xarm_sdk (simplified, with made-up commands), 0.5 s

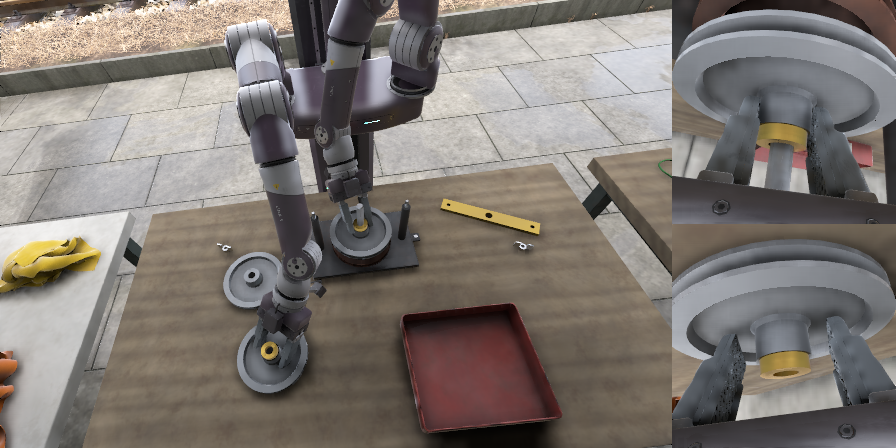R 656 -217 26, 49 -42 -76, 65 76 -1, 62. L 403 2 85, 62 17 -77, -26 96 0, 36. Base. Camera 855 -45 716, -59 -1 -81, 9 99 -8
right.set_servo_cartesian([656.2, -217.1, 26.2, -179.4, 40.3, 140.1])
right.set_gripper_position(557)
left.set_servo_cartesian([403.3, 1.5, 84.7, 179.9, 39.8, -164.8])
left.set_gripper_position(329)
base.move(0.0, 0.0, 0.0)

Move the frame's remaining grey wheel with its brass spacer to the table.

right.set_servo_cartesian([656.1, -217.9, 25.8, -179.3, 40.3, 140.1])
left.set_servo_cartesian([403.4, 1.4, 116.8, 179.9, 39.9, -164.8])
left.set_gripper_position(235)
